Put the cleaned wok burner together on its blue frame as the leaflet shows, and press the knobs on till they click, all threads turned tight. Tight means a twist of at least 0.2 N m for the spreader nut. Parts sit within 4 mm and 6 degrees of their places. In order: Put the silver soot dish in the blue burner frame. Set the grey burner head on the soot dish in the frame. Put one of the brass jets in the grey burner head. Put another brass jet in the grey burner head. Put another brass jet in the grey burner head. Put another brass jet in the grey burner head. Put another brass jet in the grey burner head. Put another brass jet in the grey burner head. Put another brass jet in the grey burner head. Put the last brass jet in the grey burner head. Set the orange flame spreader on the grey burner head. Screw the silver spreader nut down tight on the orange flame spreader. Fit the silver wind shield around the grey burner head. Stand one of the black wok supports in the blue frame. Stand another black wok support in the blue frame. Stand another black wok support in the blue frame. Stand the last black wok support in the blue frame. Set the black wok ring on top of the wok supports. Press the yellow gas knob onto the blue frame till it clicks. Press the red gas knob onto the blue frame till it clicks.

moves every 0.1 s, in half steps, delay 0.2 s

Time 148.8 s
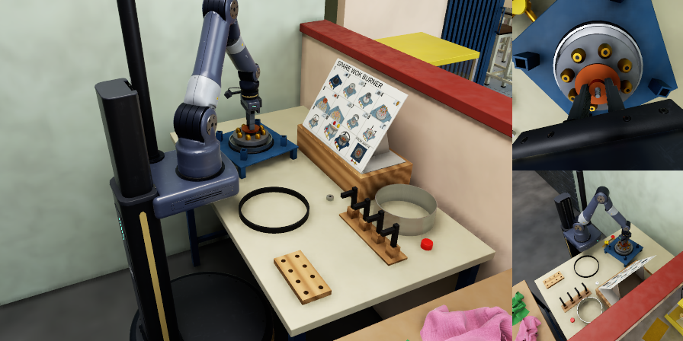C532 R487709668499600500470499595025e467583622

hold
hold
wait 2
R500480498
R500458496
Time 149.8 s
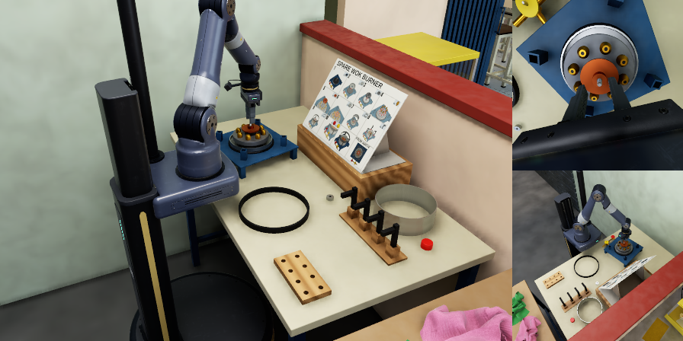C532 R487697665499600501470499595036e464577613

R527502402
R534522404
R546532410
R556534416498500498503
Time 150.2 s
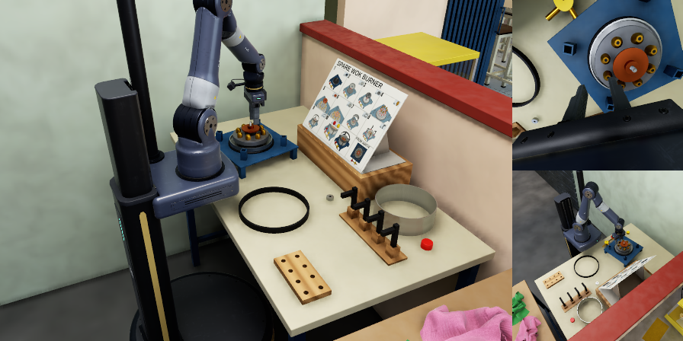C532 R494697644498600501470499595036e465572602

R562536420
R566536424
R570536424
R572534428
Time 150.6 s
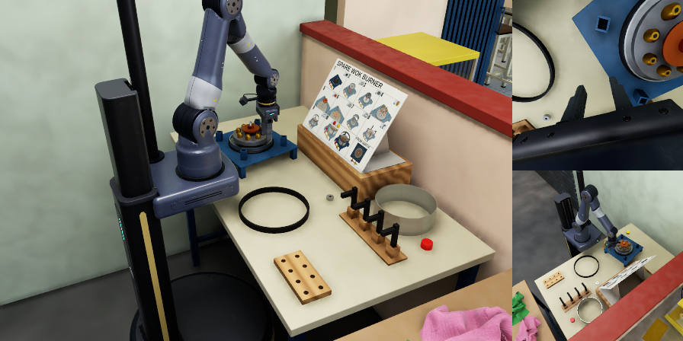C532 R506704629499600500470499595039e474574599

R574534430
R574534432
R574536432
R574536434
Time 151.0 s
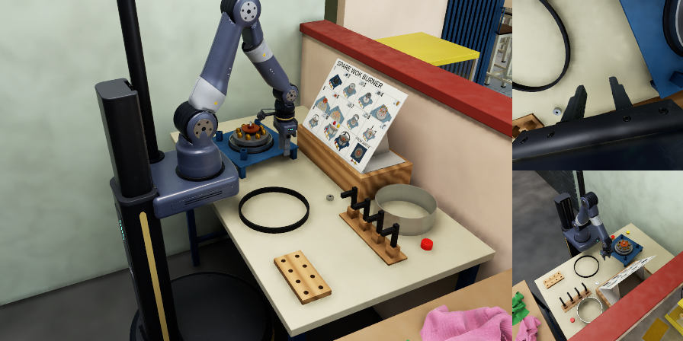C532 R524713612499600500470499595039e488579595

R578534436
R580536434500500498503
R578536434
R576536436
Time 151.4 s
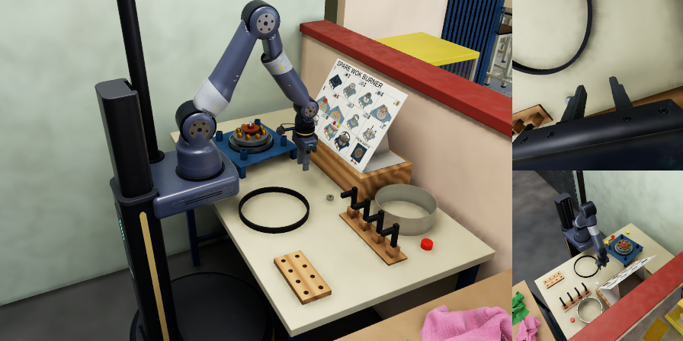C532 R541720598499600501470499595042e502586589

R570538440
R562538448
R546532462
R526524478
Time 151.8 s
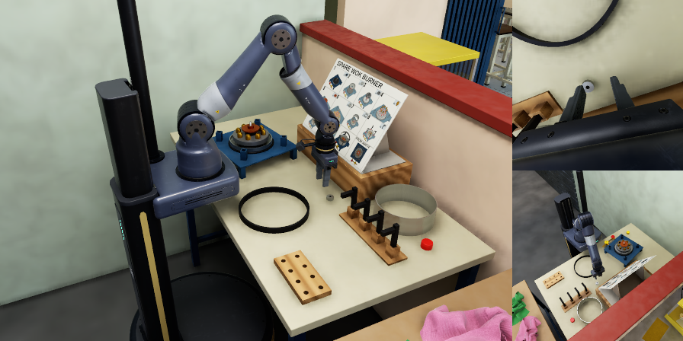C532 R554728587499600501470499595042e513596582

R510514490
hold
R500498500
hold
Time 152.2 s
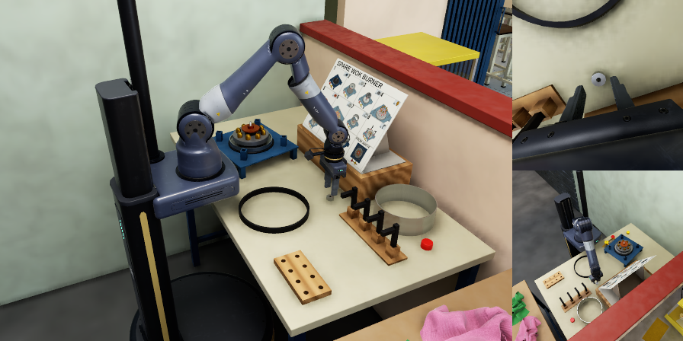C532 R558731584500600500470500595042e516600580

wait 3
R496500502
hold
R498498500
hold
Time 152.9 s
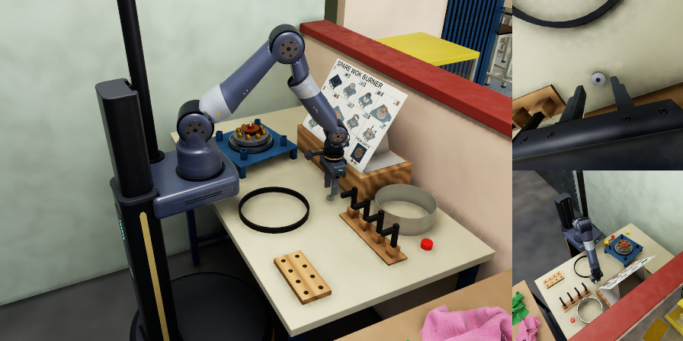C532 R558731584500600500470500595042e516599580

hold
R498508500500506500500
R498518500500510500500
R498526500500510500500
R498532498500508500500
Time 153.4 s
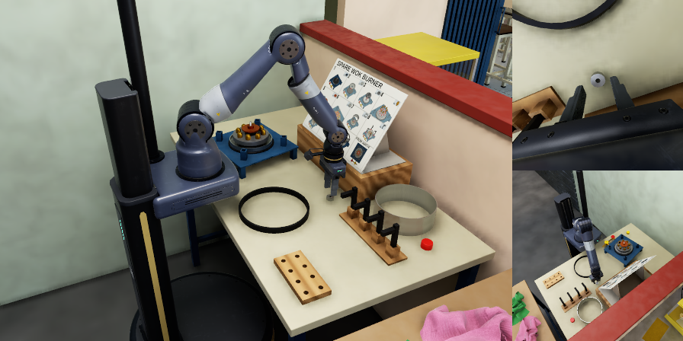C532 R558733584500600500474500596042e517601580

R498530498500506500500
R498522500
R498512500
hold
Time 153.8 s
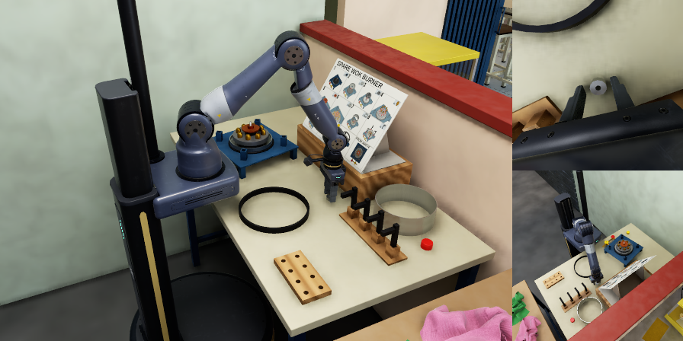C532 R557739584500600500478500598042e521605581

hold
R500498500500500500460
R500498500500500500460
R498500500500500500463
